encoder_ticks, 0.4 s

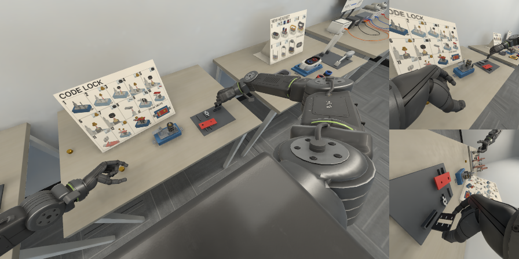R joints 57 73 -83 69 147 -49 -140, 523 -446 76, 57 0 -82, -1 100 0, 28, tips 13 11 105, 13 64 106, 6 38 53, -8 34 48, -18 35 43. L joints 76 69 -115 125 72 -4 52, 374 102 124, -26 -72 -64, -94 34 0, 25, tips 13 -14 104, 13 -66 106, 5 -36 62, -9 -34 56, -18 -33 50. Torso joints 759. Base. Camera 114 -38 617, 48 -29 -83, -52 -86 0
2700,2874,1105,2833,3719,1491,450,28,13,11,105,13,64,106,6,38,53,-8,34,48,-18,35,43,2910,2832,739,3473,2871,2004,2635,25,13,-14,104,13,-66,106,5,-36,62,-9,-34,56,-18,-33,50,759,0,0,2048

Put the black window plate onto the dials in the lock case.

2700,2877,1109,2836,3722,1488,452,12,14,27,103,14,48,102,6,38,53,-8,35,47,-18,35,43,2910,2832,739,3473,2871,2004,2635,25,13,-13,104,13,-66,106,5,-36,62,-9,-34,55,-18,-33,50,759,0,0,2048
